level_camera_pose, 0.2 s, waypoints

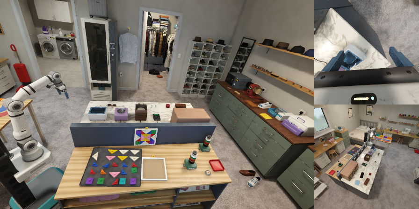R -837 797 1261, 7 99 12, -87 0 50, 110. Base. Camera 1255, 7 53 85, 99 -13 0
R291699565507599512413500550110 B500500500

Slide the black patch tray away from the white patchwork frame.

R291700566507599512413500549110 B462502395
